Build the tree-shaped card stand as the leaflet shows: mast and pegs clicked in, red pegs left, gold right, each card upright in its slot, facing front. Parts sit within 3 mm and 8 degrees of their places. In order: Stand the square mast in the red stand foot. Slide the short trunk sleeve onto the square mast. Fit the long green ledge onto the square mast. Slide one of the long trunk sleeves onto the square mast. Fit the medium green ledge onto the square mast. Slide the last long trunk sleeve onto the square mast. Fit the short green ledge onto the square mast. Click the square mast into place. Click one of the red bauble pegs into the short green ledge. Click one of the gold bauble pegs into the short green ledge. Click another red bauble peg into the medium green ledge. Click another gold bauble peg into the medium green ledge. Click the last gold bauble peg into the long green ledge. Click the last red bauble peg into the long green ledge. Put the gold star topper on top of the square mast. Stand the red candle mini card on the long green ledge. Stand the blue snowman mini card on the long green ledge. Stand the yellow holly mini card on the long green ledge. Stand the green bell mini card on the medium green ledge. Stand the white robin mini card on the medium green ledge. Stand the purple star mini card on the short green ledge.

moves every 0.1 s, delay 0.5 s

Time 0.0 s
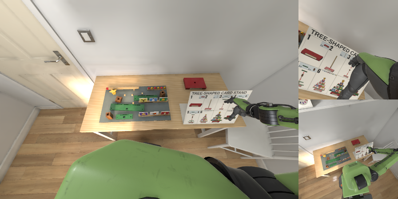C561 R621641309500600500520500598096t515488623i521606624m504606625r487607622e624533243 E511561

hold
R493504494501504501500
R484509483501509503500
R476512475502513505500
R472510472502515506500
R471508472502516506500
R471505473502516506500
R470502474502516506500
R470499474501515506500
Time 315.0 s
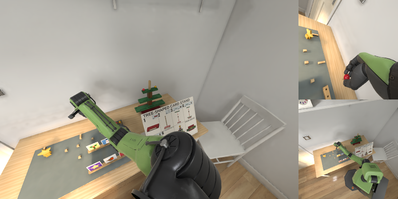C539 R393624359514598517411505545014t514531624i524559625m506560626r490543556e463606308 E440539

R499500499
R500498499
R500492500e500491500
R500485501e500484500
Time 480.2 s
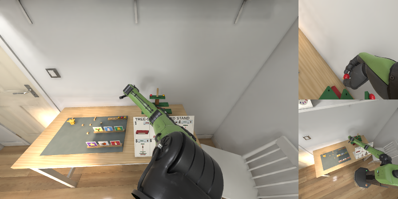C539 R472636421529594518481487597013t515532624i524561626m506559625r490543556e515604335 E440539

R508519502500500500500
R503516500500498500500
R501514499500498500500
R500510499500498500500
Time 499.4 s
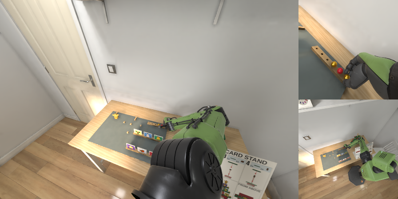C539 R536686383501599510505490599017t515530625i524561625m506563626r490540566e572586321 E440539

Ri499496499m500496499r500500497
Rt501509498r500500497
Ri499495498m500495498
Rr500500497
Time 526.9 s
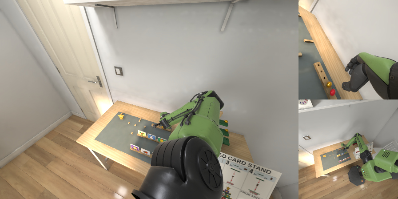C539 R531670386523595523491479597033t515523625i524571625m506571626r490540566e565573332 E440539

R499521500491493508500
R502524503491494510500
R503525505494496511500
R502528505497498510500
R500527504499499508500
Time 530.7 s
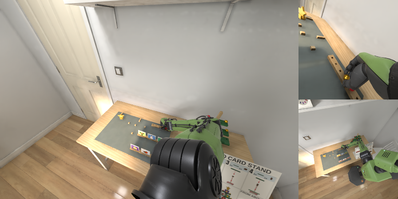C539 R530693388498599510484489598015t515530625i524560626m506559626r490540565e569598316 E440539

R499497500
R499492500r500501497e500493500
R500488500e500489499
R500489499e499490499
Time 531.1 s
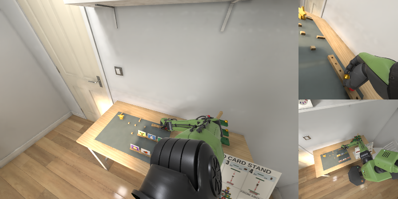C539 R530694388498599510484489598014t515531624i523560625m506559626r490540561e569598316 E440539

R500495499t500510497r500501498
hold
hold
Rr500501499
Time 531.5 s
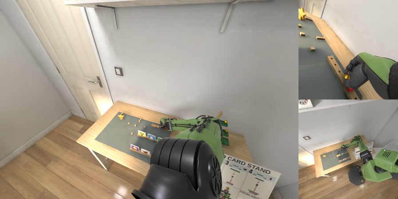C539 R530693388498599510484489598014t515531624i523560625m506560626r490541558e569598316 E440539

hold
hold
R500497500
R500494500
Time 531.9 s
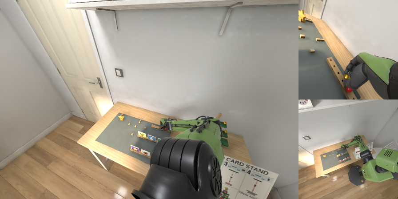C539 R530693388498599510484490598014t515531624i523560625m506560626r490542556e569598316 E440539

R500491500
R500488499t500511497i500495499m500494497
R500482500
R499477500499501499500t500512497
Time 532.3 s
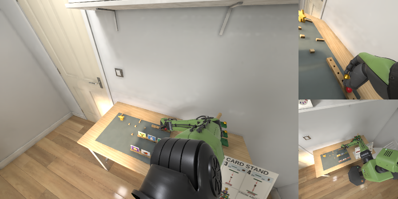C539 R530693388498599510484489598014t515531624i523560625m506560626r490543555e569597317 E440539

R498475499498501498500
R495476496497500498500t501512497
R487482489493498500500
R480491483490496503500t501513496m500493497
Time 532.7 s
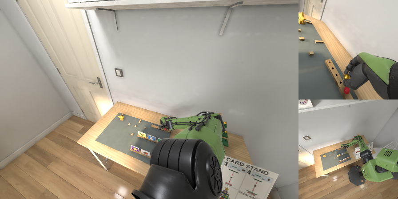C539 R530688388499599510485490598014t515531624i524560625m506559625r490543555e570590320 E440539

R478499482487495506500t501514496i499494498
R480501483486493509500
R482501485486492511500
R483500485486492511500
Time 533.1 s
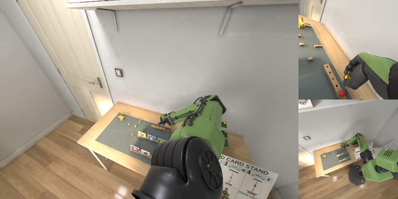C539 R527678386500600505484495599014t515531624i524560625m506560625r490543555e565571332 E440539

R484498485486493511500
R485495484486492511500
R486492483486492511500
R488490481486493510500
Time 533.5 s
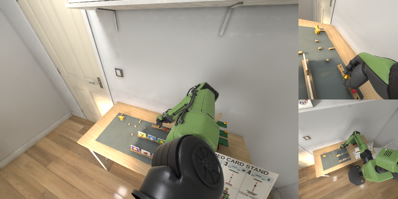C539 R518678378488598485474512596013t515531624i525560625m507560625r490543555e560566337 E440539

R489489480486493509500
R491489481486493507500
R495493488491496504500
hold
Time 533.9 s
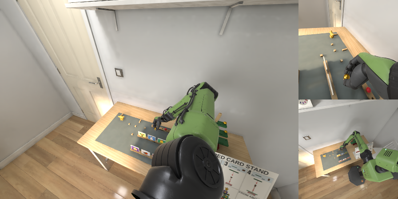C539 R511676370476590463460526588013t515531624i525560625m507560625r490543555e559565337 E440539

R500499499t502514496
hold
hold
hold
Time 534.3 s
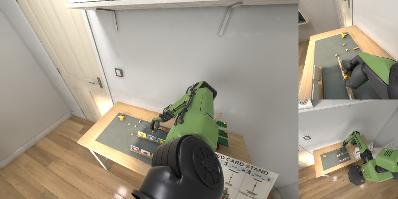C539 R507671362471579445450536578013t515531624i525560625m507560625r490543555e558564338 E440539

hold
B500500496
B500500485
B500500469
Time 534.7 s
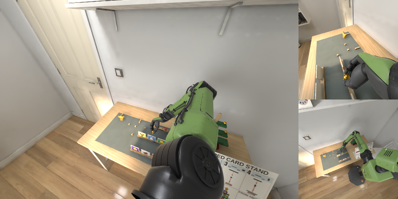C539 R507671362471578445450536579013t515531624i525560625m507560625r490543555e558564338 E440539

R502500500 B500500454
B500500442
R502500500 B500500434
B500500429
B500500428
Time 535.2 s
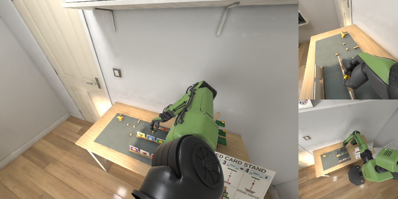C539 R507671362471579445450536579013t515531624i525560625m507560625r490543555e558564338 E440539

B500500431
B500500436
B500500446
B500500458
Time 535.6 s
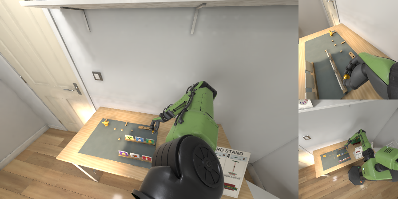C539 R508671362471578445450536579013t515531624i525560625m507560625r490543555e558564338 E440539

B500500473
R498499499t503514496m499493497 B500500488
hold
hold
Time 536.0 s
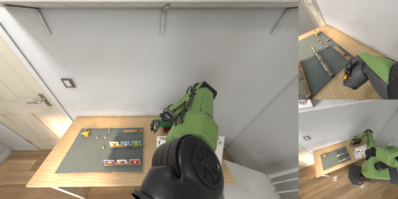C539 R508671362471578445450536579013t515531624i525560625m507560625r490543555e558564338 E440539

Rt501510497i498496499m500496499
hold
hold
R500501500i499494498
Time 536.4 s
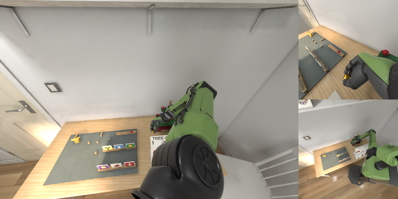C539 R507671362471578445450536578013t516531624i525560625m506559625r490543555e558564338 E440539

R500506500e500507500
R499512500e500512500
R500512500e500513500
R500506500e500507500
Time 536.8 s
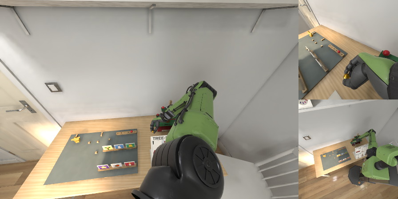C539 R507671362471578445450536578014t517532624i524561626m506559626r490543555e558564338 E440539

hold
hold
R516506497500500499500
R532512494499499498500
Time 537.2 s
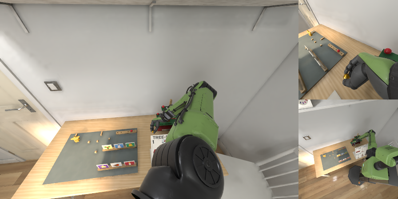C539 R507671362471578445450536579014t517532624i524561625m506559626r490543555e558564338 E440539

R540512483495499503500t499510497
R540509474493499508500
R544508481496501506500
R547507495501503502500
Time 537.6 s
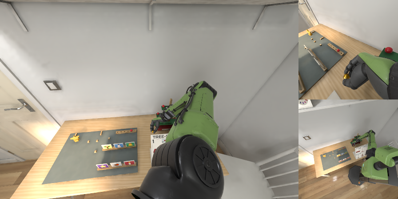C539 R510672361471579445450537579014t517532624i524561625m506559626r490543555e559565338 E440539

R548507507504503498500
R547505515506503495500
R547503519507503493500
R546501520508503492500
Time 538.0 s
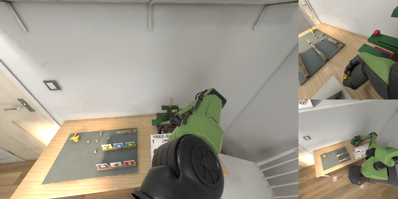C539 R527676354466573440447538576014t516531624i524560625m506559626r490543555e568571329 E440539

R545499520509502492500
R545496520510501491500
R546494520510499490500
R545492520510498489500
